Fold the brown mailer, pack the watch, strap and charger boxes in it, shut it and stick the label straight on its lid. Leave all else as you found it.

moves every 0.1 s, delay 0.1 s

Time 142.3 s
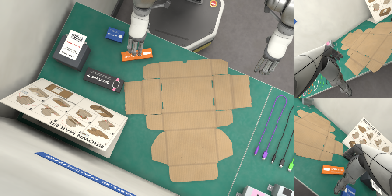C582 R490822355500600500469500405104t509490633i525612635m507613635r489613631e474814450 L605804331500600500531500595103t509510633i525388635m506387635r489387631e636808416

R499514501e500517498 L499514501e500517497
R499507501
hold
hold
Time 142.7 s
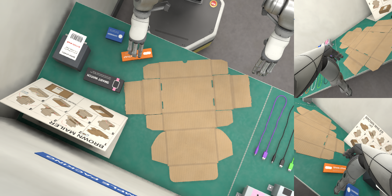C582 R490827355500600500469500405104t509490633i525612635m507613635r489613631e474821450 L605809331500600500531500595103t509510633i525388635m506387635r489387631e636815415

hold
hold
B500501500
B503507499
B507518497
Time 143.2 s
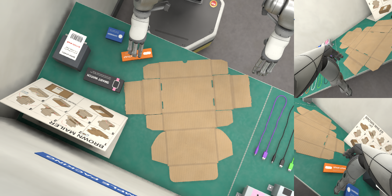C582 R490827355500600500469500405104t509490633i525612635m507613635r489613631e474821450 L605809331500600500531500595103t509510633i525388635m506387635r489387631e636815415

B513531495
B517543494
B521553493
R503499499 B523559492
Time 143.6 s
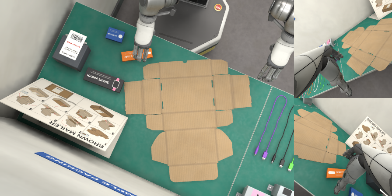C582 R497827348500600500468500405104t509490633i525612635m507613635r489613631e483821443 L612808323500600500532500595103t509510633i525388635m506387635r489387631e645815406

B524561491
B524560491
L499499502 B522555492
B519547493
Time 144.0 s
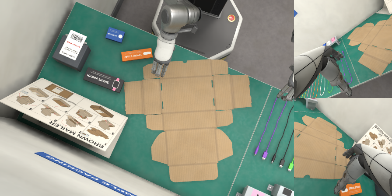C582 R516827332500600500466500406104t509490633i525612635m507613635r489613631e503821428 L630809304500600500535500594103t509510633i525388635m506387635r489387631e663815387

B515537495
B510525496
B504512498
hold
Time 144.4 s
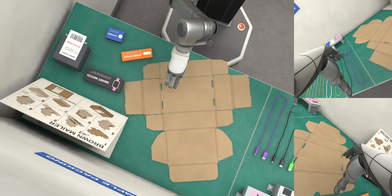C582 R527827321500600500464500407104t509490633i525612635m507613635r489613631e516821418 L641809291500600500536500593103t509510633i525388635m506387635r489387631e675815374

hold
hold
hold
hold
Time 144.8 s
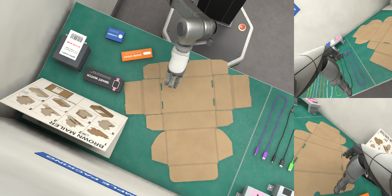C582 R527827322500600500464500407104t509490633i525612635m507613635r489613631e516821417 L640808292500600500536500593103t509510633i525388635m506387635r489387631e676815374

hold
hold
hold
hold
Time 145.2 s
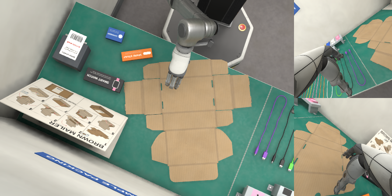C582 R528827321500600500464500407104t509490633i525612635m507613635r489613631e517821417 L641809291500600500536500593103t509510633i525388635m506387635r489387631e676815374

hold
R498499500500498500500t500503501i500497501m500497500r500497500e491499499 L497502496498501500500t500497501i500503501m500503500r500503500
R496499500500495499500t501506501i500494501m500493500r500493500e482497499 L493504491496503500500t501494501i500507501m500507500r500507500
R492499499500489498500t501509500i500491500m500490500r500491500e475496501 L486509482493505500500t501491500i500509500m500510500r500510500
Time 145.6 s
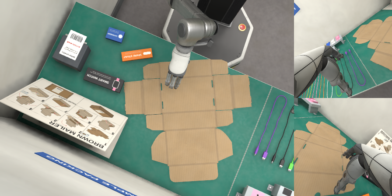C582 R527827321500600500465500406104t509490633i525612635m507612635r489612631e516821417 L640809290500600499537501593103t509510633i525388635m506388635r489387631e676815374

R488498498499485498500t502510500i500490500m500490500r500490500e472495503 L479513473490507500500t502490500i500510500m500511500r500510500
R486498498499482498500t502509500i500491499m500490500r500490500 L476517467488508500500t502491499i500509499m500510500r500510500
R486497498499481497500t502510500i500491500m500489500r500489500 L476518465486508500500t502490500i500510500m500510500r500510500
R487497497499481497500t502510500i500490500m500489500r500489500 L476518465486508501500t502490500i500510500m500511500r500511500
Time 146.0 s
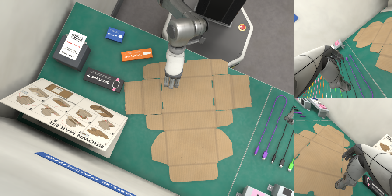C582 R523827320502600500483500401081t511502634i525599636m506600635r489600631e504819418 L633814280499599488545511589080t511497634i525401636m506401635r489400631e673816373

R487497497499481497500t502510500i500489500m500489500r500489500 L477517467486508501500t502489500i500510500m500511500r500511500
R486498497499481498500t502510500i500489500m500489500r500489500 L477516468487509501500t502489500i500511500m500511500r500511500
R486498498499482498500t502510500i500489500m500489500r500489500 L476516470488511501500t502489500i500511500m500511500r500511500
R485499499497482497500t502509500i500489500m500489500r500489500 L476512477490513501500t501491501i500511500m500511500r500511500
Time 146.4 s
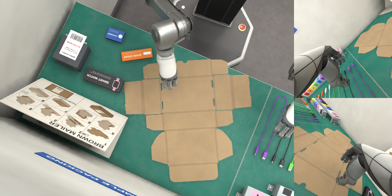C582 R518826318505600500511500401055t513515634i525586636m506586635r489586631e491814419 L623822265496595470555527579054t513484634i525414636m506414635r489414631e669817371

R484500501495482497500t501509500i500495500m500495500r500495500 L477509484493515502500t501491501i500505500m500505500r500505500
R481502505492483498500t501503500i500495500m500495500r500495500 L477506489495516502500t500498500i500505500m500505500r500505500
R480504507490485498500t500503500 L477505491496517502500t501497500
R479506508488486498500t500499500i500499500m500499500r500498500 L477505492497517503500t500497499i500503500m500502500
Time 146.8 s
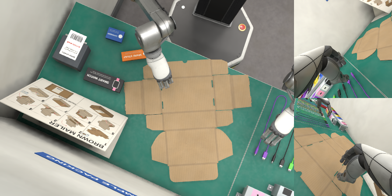C582 R512826318508600496536493407035t514525634i525576636m506576635r489576631e479808423 L613826257487592463569535564034t514474635i525424636m506424635r489423631e672815365

R479507509487486498500t500507499i500495499m500498499 L477505492497517503500t501490498i500505499m500502499e513487475
R479506509487486498500t500501500i500499500m500499500 L477505491497518503500t500499500i500501500m500501500e512485472
R479506509487486498500t500501500i500499500 L476505491497518502500i500499500m500499500e511483469
R478507508487486499500t500499500i500502500m500501500 L477505491497517502500m500499500
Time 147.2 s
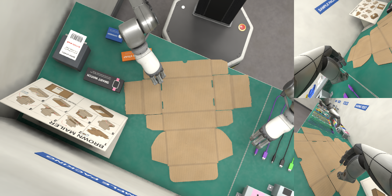C582 R503829321513597480553477419028t515528634i525572635m506573635r489574631e471802435 L602829253476590463581540544024t516468633i525429635m506427635r489426631e678810355

R478507508487485499500 L477505491497517502500
R478507509487485498500 L478505491497518502500
R480508508488487498500 L478506492498517502500
R485514507490489498500 L481511493498514502500
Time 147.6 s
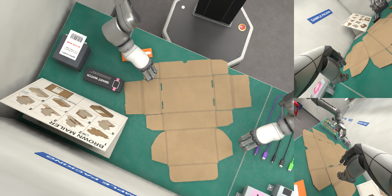C582 R495831324520592466568462437030t515527634i525574635m506574635r489574631e462793442 L592832249465588467588543521029t515472634i525426635m506426635r489426631e680802342

R491521505492491499500 L484518495499511502500
R498528503 L488527497499507501500
R503531502498498500500 L492531499
R504526502 L496527501
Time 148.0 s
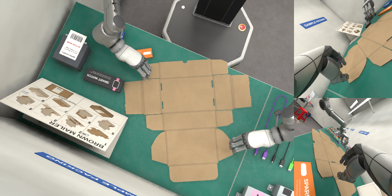C582 R490840325526587458574454451030t515527634i525574635m506574635r489574631e462794442 L585839247458586471589545506030t515472634i525426635m506426635r489426631e676800334

R503519501 L499520501
R502511501 L500512501
R501506501 L500506501
R501502501
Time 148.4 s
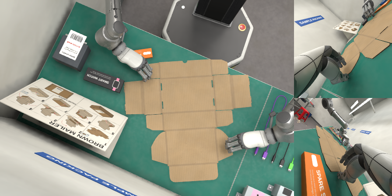C582 R491848325526587458574454451030t515528634i525574635m506574635r489574631e466797441 L584848247458586471589545506029t515472634i525426635m506426635r489426631e672802334

Rt500499501 L500502501
L500502501
Lt500502500
L499502501
R505501499t499497501 L496501501t499503501
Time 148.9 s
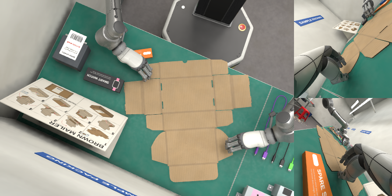C582 R491849326526587458575455451028t515529634i525574635m506574635r489574631e466797441 L584848247458586471589545506028t515471634i525426635m506426635r489426631e671801334

R508501499 L492501500
R509501500 L491501499
R508501503t499497501 L492502498t499503501
R508501505 L493502495
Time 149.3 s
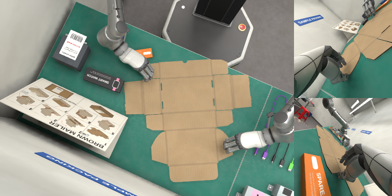C582 R493848325525587458575455451029t515528634i525574635m506574635r489574631e466798441 L581848246459586471589545506029t515471634i525426635m506426635r489426631e670802333

R509501507 L492501493
R511502510 L491502490
R513502512t499497500 L489502488t499504500
R515502513 L487502486
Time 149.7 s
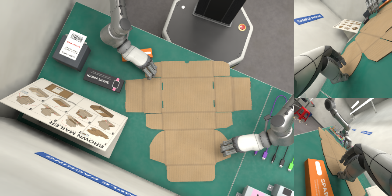C582 R497848328525587458575455451029t515529635i525574635m506574635r489574631e467798443 L578848243459586471589545506029t515471634i525426635m506426635r489426631e666801330

R517502513t499496500 L485502485
R518502513 L484502485
R518501513 L483502485t499504501
R519502512 L483502486
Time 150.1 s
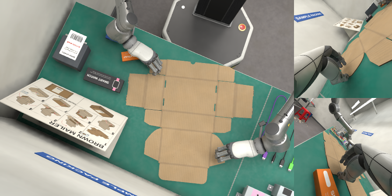C582 R503848332525587458575455451030t515528634i525574635m506574635r489574631e469798448 L572848237458586471589545506030t515472634i525426635m506426635r489426631e659799325

R519502511 L483502487
R518502510 L483502489
R517502509 L485502490
R515502507 L487502492
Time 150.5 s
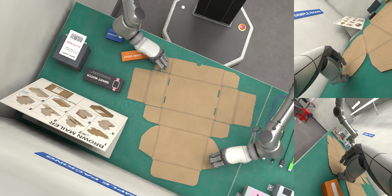C582 R509848336525587458575455451031t515527634i525574635m506574635r489574631e471799452 L565848232459586471589545506030t515473634i525426635m506426635r489426631e651796320

R513502506 L489502494
R510502505 L492503496
R507502504 L494503498t500502501
Rt500498501
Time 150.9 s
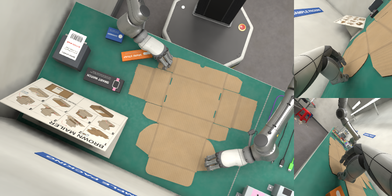C582 R513848338525587458575455451031t515527634i525574635m506574635r489574631e473800454 L561848229459586471589545506031t515473634i525426635m506426635r489426631e645794317

Rt500499501 L499503500500500501500
Lt500501500
hold
hold
R502498501 L502502501500499501500
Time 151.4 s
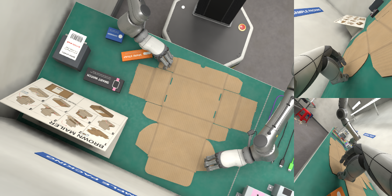C582 R513848338525587458575455451030t515527635i525574635m506574635r489574631e473800455 L561848229459586471589545506030t515473634i525426635m506426635r489426631e645794316

R500493500 L505502502
R497484495t500499500 L508502502500498501500
R494478488500501500500t500501499 L509501502
R492479475500503500500 Lt499505501
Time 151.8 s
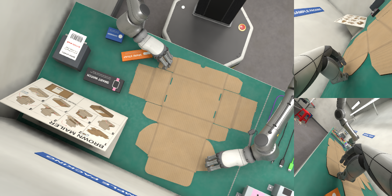C582 R512844337526587458574454451032t514526635i525574635m506574635r489574631e472799455 L563849229459586470589545508026t515469634i525426635m506426635r489426631e646795317

R489484463499505501500 Lt499506501
R487487454499505501500e501509461 Lt499506501
R487489451499506501500 Lt499507501
R487489448499506501500
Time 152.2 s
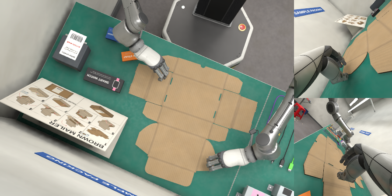C582 R507838321523587456572455447030t515527634i525574635m506574635r489574631e471801444 L564848229458586470589546508027t515470634i525426635m506426635r489426631e647795318

R486489447499506501500 Lt499508501
R485491448498506501500
R486494450498506501500
R485499450499505501500 Lt499508501
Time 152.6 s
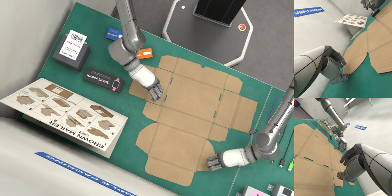C582 R501835300518587453567454442030t515527634i525574635m506574635r489574631e471802425 L564848229458586470589546508028t515471634i525426635m506426635r489426631e647795318

R484503450499504501500 L502501501t498509501
R482506449499503501500
R482507449499503501500e510491448
R483509451499503501500
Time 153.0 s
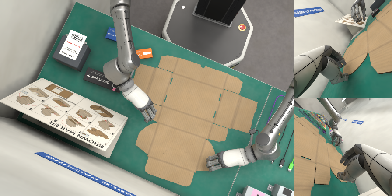C582 R493836279516586452565454439031t515527634i525574635m506574635r489574631e472800406 L563848229458586470589546508028t515471634i525426635m506426635r489426631e647795318

R485513455499503501500 Lt498509502
R487517462
R490521470 Lt498510502
R494520482
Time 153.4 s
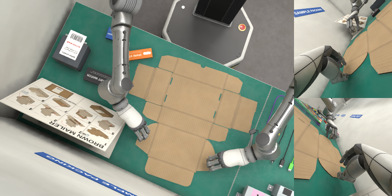C582 R487842261515586451563454438031t515527634i525574635m506574635r489574631e476795386 L563848229458586470589546508029t515471634i525426635m506426635r489426631e647795318

R497517491 Lt498510501
R499511497
R500506500
R500502501 Lt498511500
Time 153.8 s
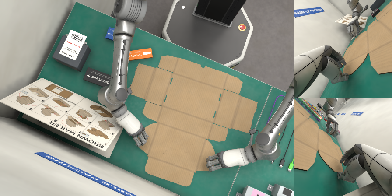C582 R485848257514586451563454438030t515528634i525574635m506574635r489574631e481792377 L563848229458586470589546508029t515471635i525426635m506426635r489426631e648795318

hold
hold
hold
R503501500t499497501 L500502501
R506501499 L497502502
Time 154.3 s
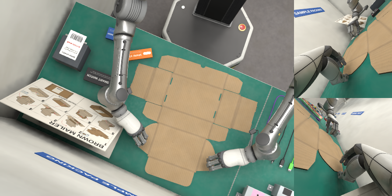C582 R485849257514586451563454438029t515529634i525574635m506574635r489574631e481792377 L564848229458586470589546508030t515473634i525426635m506426635r489426631e647795318

R509501498 L494503503
R510502498500500500500 L492504504t499507502
R510503498t499497501 L490505505
R510502498 L489505506t499502501
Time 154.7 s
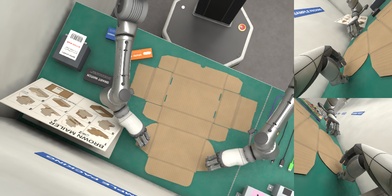C582 R488848256513586451564455438030t515528634i525574635m506574635r489574631e482792376 L562848229459586469589545508035t514478634i525426635m506426635r489426631e647795318

R510502498 L490505506t500500501
R509501499 L492504505t500498500
R507499500t500503499 L493502505t501494500
R506497501t501505499 L494500505t502491499
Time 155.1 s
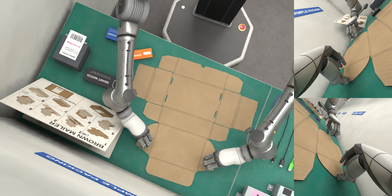C582 R490848255512586451564455438036t514522635i525574635m506574635r489574631e483793376 L560847230460586469589544508040t513483636i525426635m506426635r489426631e646795318

R505495501t501508499 L495497505t502487499
R504492501t502511499 L495495505t503484498
R505490501t502514498 L495492505t503482498
R506490501t503517497 L496490504t504480497
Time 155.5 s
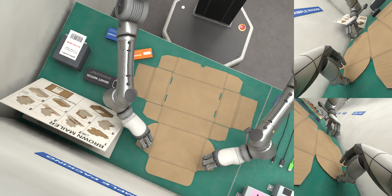C582 R490846255512586451564455437041t513517635i525574635m506574635r489574631e482793377 L559846230460586470589544508042t513485636i525426635m506426635r489426631e646796319

R507491501t503519497 L495490504t504477497
R507491500t504522496 L494490504t504475496
R508491500t504525496 L493490504t505474495
R509492499t505528495 L493491505t505471494
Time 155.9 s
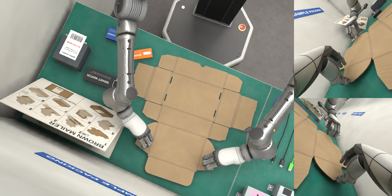C582 R491843255512586451564456437043t513515635i525574635m506574635r489574631e481793378 L558843231460586470589544508041t513484635i525426635m506426635r489426631e647796319

R508495500t505529494 Lt505471494
Rt506531494 L493498504t506470493
Rt506532493 Lt506470493
Rt506532492 Lt506469492
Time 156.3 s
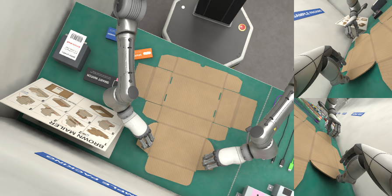C582 R491841255511587451564456437039t513518635i525574635m506574635r489574631e480793378 L558841231460586469589544508037t513480635i525426635m506426635r489426631e648796319

Rt506533492 Lt506468492
Rt506534491 Lt506467491
R508501498t506534491 L493501503t506467491
R506499499 L495499503t506466491
